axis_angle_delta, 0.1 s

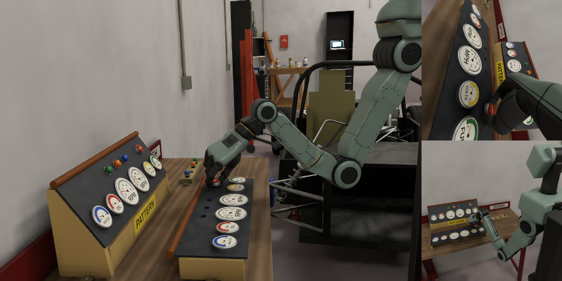R 669 119 72, 34 -33 -88, 71 71 1, 16, tips 19 33 148, 20 82 150, 8 54 75, -14 51 67. Base. Camera 629 1192 450, 5 -97 -23, -100 -3 -5

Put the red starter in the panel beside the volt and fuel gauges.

position: 0.0 0.0 0.0; gripper: 1.9; thumb: 0.0 -0.3 0.0; index: 0.0 0.2 0.0; middle: 0.0 0.0 0.0; ring: 0.0 0.0 0.0
base: 0.0 0.0 0.0
